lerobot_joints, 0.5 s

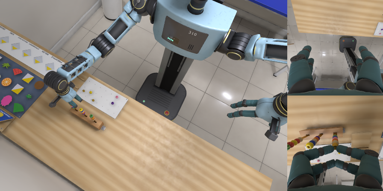R joints 48 23 -9 65 24 -112 94, 570 -362 172, 0 1 -100, -12 -99 -1, 3, tips 19 -10 109, 19 10 109, -19 5 107, -19 -5 107. L joints 164 53 -137 89 128 -110 116, 404 341 518, 0 0 -100, 0 -100 0, 112, tips 19 66 131, 19 -66 131, -19 -66 131, -19 66 131. Torso joints 770. Base. Camera 716 68 1078, -36 -12 -93, -47 88 6
{"right_j1.pos": 48.3, "right_j2.pos": 23.2, "right_j3.pos": -8.7, "right_j4.pos": 65.3, "right_j5.pos": 24.2, "right_j6.pos": -112.3, "right_j7.pos": 94.4, "right_grip.pos": 3, "right_thumb_x.pos": 18.6, "right_thumb_y.pos": -9.6, "right_thumb_z.pos": 109.3, "right_index_x.pos": 18.6, "right_index_y.pos": 10.1, "right_index_z.pos": 109.3, "right_middle_x.pos": -18.6, "right_middle_y.pos": 5.4, "right_middle_z.pos": 107.0, "right_ring_x.pos": -18.6, "right_ring_y.pos": -5.4, "right_ring_z.pos": 107.1, "left_j1.pos": 164.4, "left_j2.pos": 52.5, "left_j3.pos": -136.6, "left_j4.pos": 89.1, "left_j5.pos": 128.2, "left_j6.pos": -109.8, "left_j7.pos": 115.7, "left_grip.pos": 100, "left_thumb_x.pos": 18.6, "left_thumb_y.pos": 66.1, "left_thumb_z.pos": 131.0, "left_index_x.pos": 18.6, "left_index_y.pos": -66.1, "left_index_z.pos": 131.0, "left_middle_x.pos": -18.6, "left_middle_y.pos": -66.1, "left_middle_z.pos": 131.0, "left_ring_x.pos": -18.6, "left_ring_y.pos": 66.1, "left_ring_z.pos": 131.0, "t1.pos": 769.9, "forward.pos": 0.0, "left.pos": 0.0, "turn_left.pos": 0.0}

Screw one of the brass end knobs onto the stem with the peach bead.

{"right_j1.pos": 50.9, "right_j2.pos": 12.3, "right_j3.pos": 3.2, "right_j4.pos": 60.6, "right_j5.pos": 5.9, "right_j6.pos": -112.3, "right_j7.pos": 157.2, "right_grip.pos": 0, "right_thumb_x.pos": 18.6, "right_thumb_y.pos": -1.5, "right_thumb_z.pos": 103.3, "right_index_x.pos": 18.6, "right_index_y.pos": -1.8, "right_index_z.pos": 100.3, "right_middle_x.pos": -18.6, "right_middle_y.pos": -2.2, "right_middle_z.pos": 101.1, "right_ring_x.pos": -18.6, "right_ring_y.pos": 1.6, "right_ring_z.pos": 101.2, "left_j1.pos": 164.4, "left_j2.pos": 52.5, "left_j3.pos": -136.6, "left_j4.pos": 89.1, "left_j5.pos": 128.2, "left_j6.pos": -109.8, "left_j7.pos": 115.7, "left_grip.pos": 100, "left_thumb_x.pos": 18.6, "left_thumb_y.pos": 66.1, "left_thumb_z.pos": 131.0, "left_index_x.pos": 18.6, "left_index_y.pos": -66.1, "left_index_z.pos": 131.0, "left_middle_x.pos": -18.6, "left_middle_y.pos": -66.1, "left_middle_z.pos": 131.0, "left_ring_x.pos": -18.6, "left_ring_y.pos": 66.1, "left_ring_z.pos": 131.0, "t1.pos": 769.9, "forward.pos": -0.1, "left.pos": 0.0, "turn_left.pos": 0.0}
